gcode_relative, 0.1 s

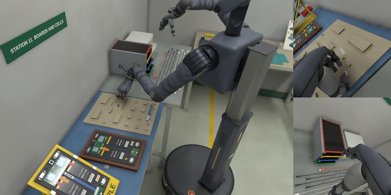R 504 -38 428, 0 0 -100, 100 0 0, 96, tips 15 -12 123, 21 106 124, 4 106 125, -13 107 122, -28 104 102. L 561 301 25, 13 5 -99, 31 -95 -1, 13, tips 17 -27 106, 17 -67 108, 6 -44 74, -10 -40 66, -21 -39 59. Base. Camera -428 1020 957, 57 -55 -61, -67 -74 5

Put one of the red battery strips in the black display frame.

T2 G91 G1 X-0.2 Y0.3 Z-2.2 A0.0 B0.0 C0.0 S13.7
